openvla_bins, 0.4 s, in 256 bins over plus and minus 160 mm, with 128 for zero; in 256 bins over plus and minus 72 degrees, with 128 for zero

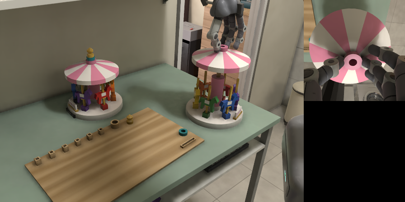R 257 -206 1042, 6 84 54, 76 -39 52, 32, tips 0 -32 176, 30 36 178, 0 24 181, -30 36 178. Base. Camera 635, 1 -87 -50

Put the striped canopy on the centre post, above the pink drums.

128 144 138 128 128 128 30 128 128 128 128 128 128 128 128 128 128 128 128 128 128 128
